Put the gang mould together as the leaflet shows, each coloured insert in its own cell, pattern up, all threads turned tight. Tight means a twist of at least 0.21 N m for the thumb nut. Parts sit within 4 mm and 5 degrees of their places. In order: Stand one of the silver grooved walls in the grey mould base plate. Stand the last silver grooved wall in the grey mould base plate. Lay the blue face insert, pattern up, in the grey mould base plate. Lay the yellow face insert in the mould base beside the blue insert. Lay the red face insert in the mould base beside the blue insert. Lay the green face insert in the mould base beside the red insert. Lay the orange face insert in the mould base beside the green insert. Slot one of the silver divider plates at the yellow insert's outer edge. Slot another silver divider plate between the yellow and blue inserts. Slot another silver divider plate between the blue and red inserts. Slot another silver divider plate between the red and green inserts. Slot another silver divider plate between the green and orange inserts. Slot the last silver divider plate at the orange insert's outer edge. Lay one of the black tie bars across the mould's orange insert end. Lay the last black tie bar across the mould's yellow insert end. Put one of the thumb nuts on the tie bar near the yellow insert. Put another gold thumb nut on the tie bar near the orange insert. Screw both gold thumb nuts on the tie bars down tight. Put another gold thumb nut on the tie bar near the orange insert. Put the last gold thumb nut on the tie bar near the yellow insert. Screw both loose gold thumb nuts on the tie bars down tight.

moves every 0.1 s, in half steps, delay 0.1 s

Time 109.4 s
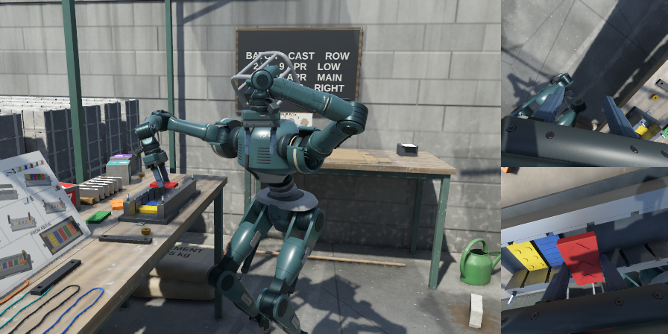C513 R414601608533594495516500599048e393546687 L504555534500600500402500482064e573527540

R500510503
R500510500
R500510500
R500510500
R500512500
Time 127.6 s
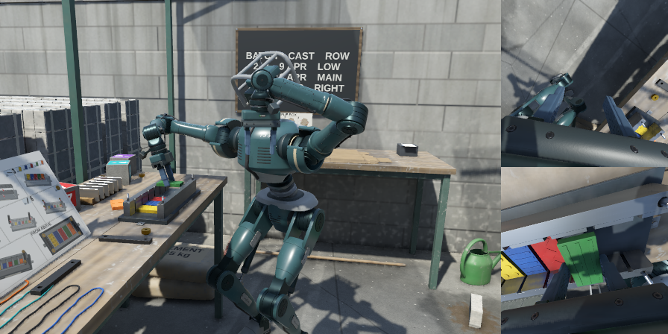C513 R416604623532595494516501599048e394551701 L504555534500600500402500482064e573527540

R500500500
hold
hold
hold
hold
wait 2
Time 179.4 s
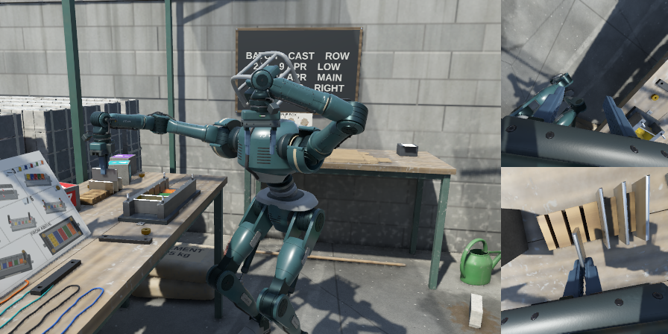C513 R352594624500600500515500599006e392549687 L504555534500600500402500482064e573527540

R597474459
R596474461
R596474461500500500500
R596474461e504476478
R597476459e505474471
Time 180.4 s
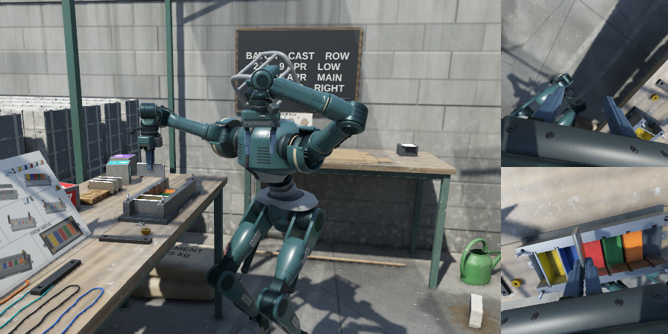C513 R404586603500600500515500599006e394541676 L504555534500600500402500482064e574527540

R523548490
R507530498
hold
hold
hold
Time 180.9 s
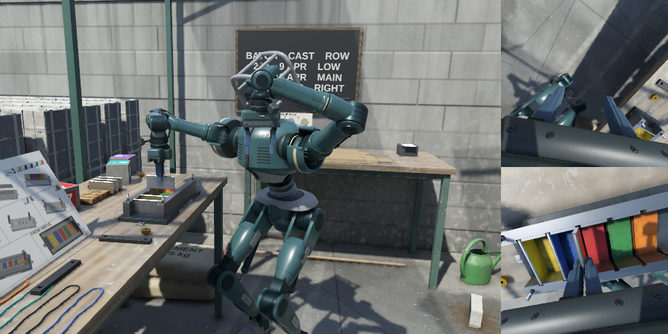C513 R412595600501600500515500599006e394543673 L504555534500600500402500482064e574527540

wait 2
R499504502
R496508502498500499500
R499510502
R500510500
R500510500
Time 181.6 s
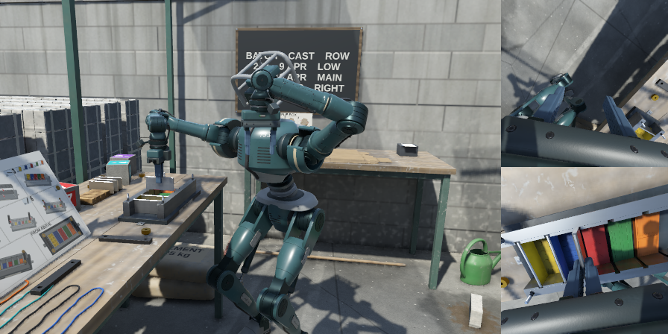C513 R411597600501600500515500599006e394544674 L504555534500600500402500482064e574527540

R500508500
R500510500
R500498500
hold
hold
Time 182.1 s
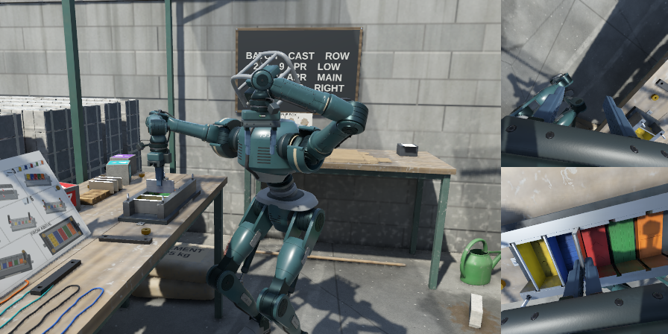C513 R411598600502600500515500599006e393545673 L503555534500600500402500482064e574527540

hold
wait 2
R499500502499498502500
R500502503
hold
hold
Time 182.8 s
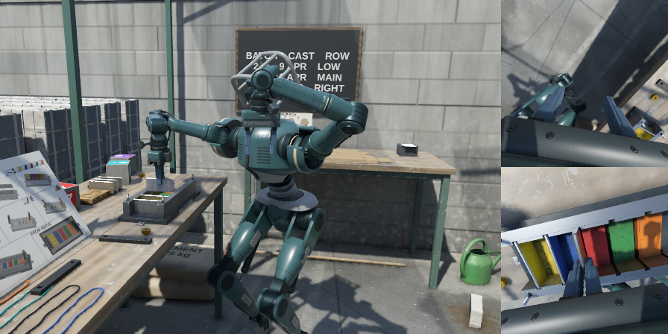C513 R411598600500600499514501599006e393545674 L504555534500600500402500482064e574527540

hold
R500494500
R500488500
hold
hold
R500498500
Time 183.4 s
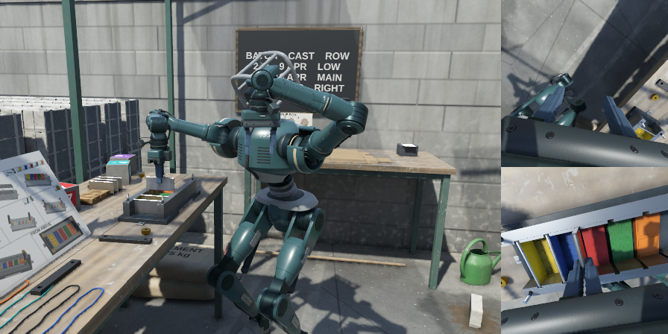C513 R411597600500600499515501599006e393544674 L504555534500600500402500482064e574527540

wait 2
R503502500501500498500
R504506498501500496500
R503508500
R500508500
R500510500
R500498500
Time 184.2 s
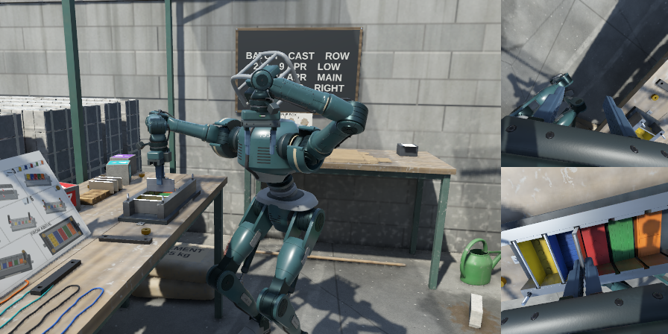C513 R412598600503600499515500599006e393545674 L504555534500600500402500482064e574527540

hold
R503492500
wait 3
R501500498
R504502498
hold
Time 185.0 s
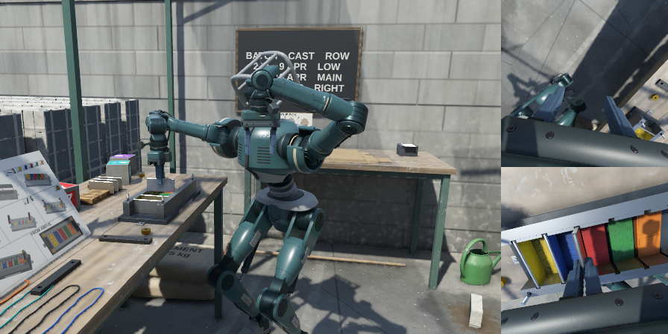C513 R412598600502600500514500599006e393545673 L504555534500600500402500482064e574527540

hold
hold
R500488500499500502500
R497474500
R497478500500500503500
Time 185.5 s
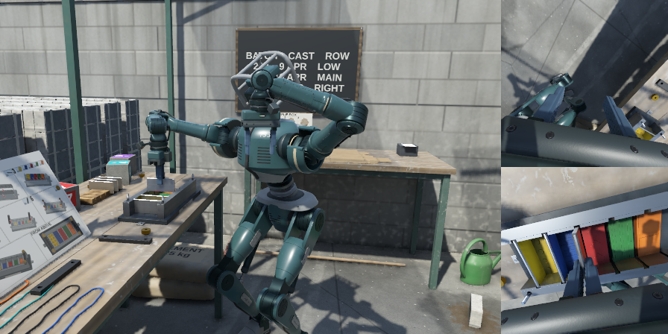C513 R412597600502600499514500599006e393545673 L504555534500600500402500482064e574527540

hold
hold
R500498500
hold
R500502500498500499500
R497508500
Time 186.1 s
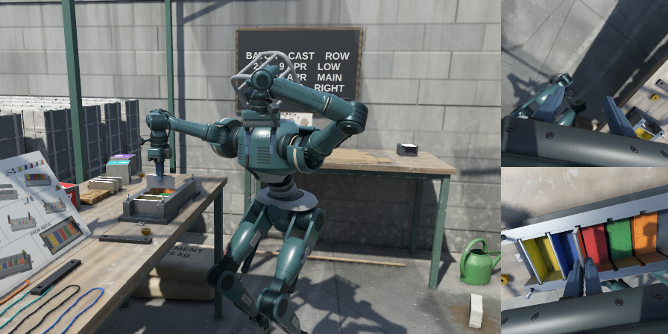C513 R412595600501600499514500599006e394544673 L504555534500600500402500482064e574527540

R499510502500500497500
R500510500
R500508500
R500510500
R500510500
